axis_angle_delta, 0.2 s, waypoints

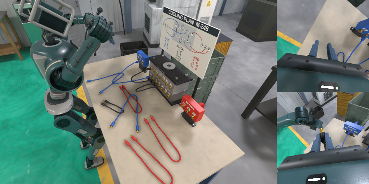R 367 146 417, 53 66 -53, 75 -65 -6, 16. L 469 341 219, 35 12 -93, 33 -94 0, 28. Base. Camera 109 -960 808, 32 67 -67, 90 -43 1

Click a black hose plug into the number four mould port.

right position: 1.5 -2.5 -0.1; rotation: 0.38 0.02 -0.92 12.6; gripper: 0.0
left position: 0.0 -2.3 0.5; rotation: -0.71 0.66 -0.23 6.9; gripper: 3.1
